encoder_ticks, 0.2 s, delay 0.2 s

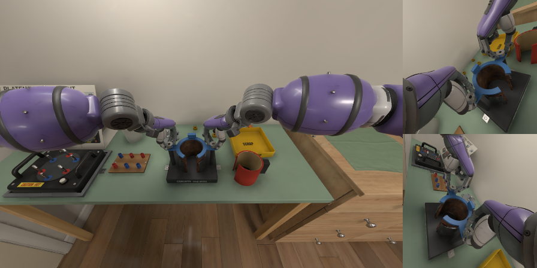R joints 123 42 -103 111 72 -48 32, 514 -44 952, 0 -1 -100, 70 71 -1, 18, tips 16 30 124, 23 63 125, 6 63 125, -10 41 57. L joints 117 53 -95 118 61 -58 46, 513 117 951, -1 1 -100, -89 46 1, 16, tips 15 -31 124, 24 -63 125, 5 -62 124, -10 -41 57. Torso joints 415. Base. Head 0 42. Camera 175 0 1303, 74 0 -67, 0 -100 0
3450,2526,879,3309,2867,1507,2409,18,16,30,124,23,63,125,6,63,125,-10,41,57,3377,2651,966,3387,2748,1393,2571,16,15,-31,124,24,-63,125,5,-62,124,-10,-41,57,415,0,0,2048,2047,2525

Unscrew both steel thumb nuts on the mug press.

3346,2492,1017,3113,3270,1409,1644,2,16,47,119,22,54,123,6,54,122,-10,43,56,3356,2532,988,3407,2605,1057,3087,2,17,-48,118,22,-53,122,5,-56,122,-10,-43,56,415,0,0,2048,2047,2525
